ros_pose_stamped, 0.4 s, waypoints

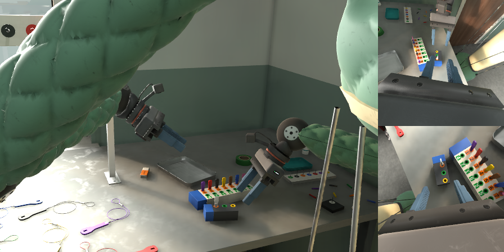R 563 91 835, 5 57 -82, 100 -9 0, 62. L 607 264 972, -22 -79 -57, -96 26 0, 30. Camera -292 443 1336, 92 -21 -32, -21 -98 3
right_pose: {position: {x: 0.5631, y: 0.0906, z: 0.8349}, orientation: {x: -0.704, y: -0.643, z: -0.221, w: 0.205}}
right_gripper: {position: 0.0617}
left_pose: {position: {x: 0.6073, y: 0.2645, z: 0.9720}, orientation: {x: 0.539, y: -0.705, z: 0.280, w: 0.367}}
left_gripper: {position: 0.0298}

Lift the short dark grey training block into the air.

right_pose: {position: {x: 0.5721, y: 0.1391, z: 0.7849}, orientation: {x: -0.704, y: -0.644, z: -0.222, w: 0.201}}
left_pose: {position: {x: 0.6077, y: 0.2649, z: 0.9716}, orientation: {x: 0.539, y: -0.705, z: 0.280, w: 0.367}}
